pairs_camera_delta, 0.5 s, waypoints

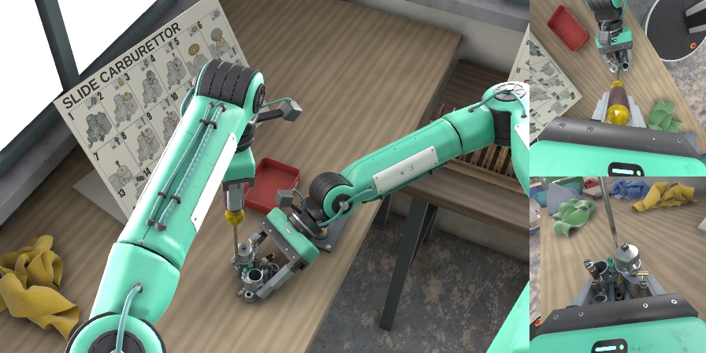R -26 179 1206, -72 70 2, -58 -61 54, 75. L -51 25 1019, -3 66 75, 23 74 -63, 31. Base. Camera 1053, -1 -65 -76

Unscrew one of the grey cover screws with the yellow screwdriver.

R: position x=+0 y=+0 z=+0 rotation rx=+0.2 ry=-0.1 rz=+0.1 grip=-10 | L: position x=+0 y=+2 z=+2 rotation rx=+0.2 ry=+39.2 rz=+45.7 grip=-31 | base forward=+0 left=+0 turn_left=+0.0
